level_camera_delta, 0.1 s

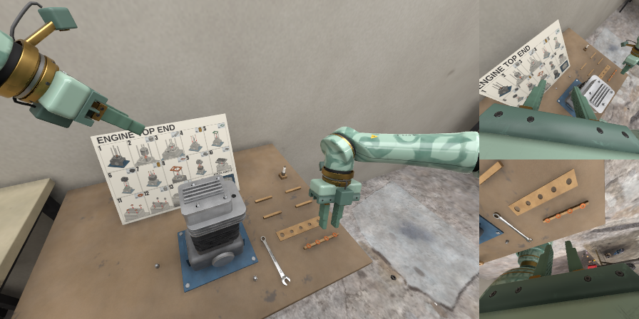R 240 443 247, 0 90 -43, 99 7 14, 25. L -213 171 302, 36 78 52, 79 5 -61, 51. Base. Head 0 41. Camera 566, 0 66 75, 100 0 0

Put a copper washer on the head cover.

R490542494529486499500 L482490509506494490500 B500500500
